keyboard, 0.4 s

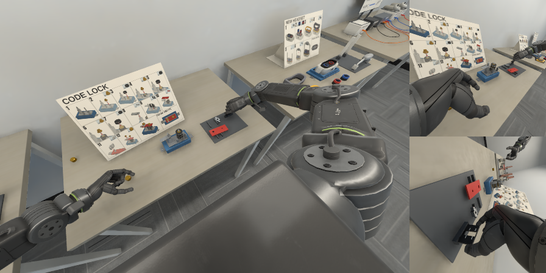R 137 570 561, -30 82 49, -85 0 -52, 30, tips 13 9 105, 13 66 105, 6 37 63, -8 33 56, -18 33 50. L -254 493 150, 75 64 15, 19 0 -98, 25, tips 13 -14 104, 13 -66 106, 5 -36 62, -9 -34 56, -18 -33 50. Base. Camera 617, 0 83 56, 100 0 0

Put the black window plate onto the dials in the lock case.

R> x17 thumb 0 11 -1 index 1 -9 -1 middle 0 0 -3 ring -1 0 -2 little 0 0 -1
